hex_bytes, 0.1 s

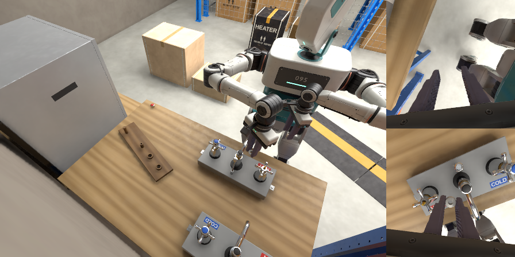R 221 683 429, 0 100 1, -44 -1 90, 21. L 450 775 591, 0 100 0, -3 0 100, 45. Base. Camera 870, -2 78 63, 100 3 0

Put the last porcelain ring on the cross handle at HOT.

78E72383B8018057F0EA8800800800800800800A59800800800
